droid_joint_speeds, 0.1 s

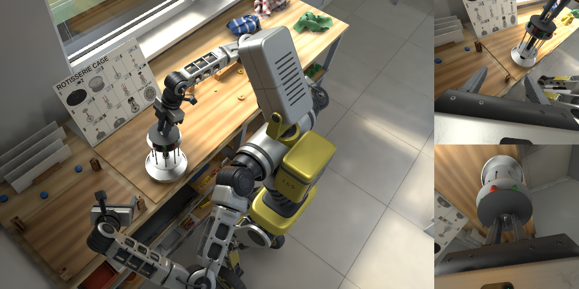R joints 112 -7 -98 75 -66 68 0, 400 179 259, 5 31 -95, -99 17 0, 23. L joints -45 59 71 103 122 -88 122, 312 460 252, 53 -62 -57, -76 -65 0, 80. Torso joints 407. Base. Camera -197 695 1276, 33 -48 -81, -76 -64 7

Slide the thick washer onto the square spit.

[0.00, 0.00, 0.00, 0.00, 0.00, 0.00, 0.00, 0.70, 0.00, 0.00, 0.00, 0.00, 0.00, 0.00, 0.00, 0.27, 0.000, 0.000, 0.000, 0.00]
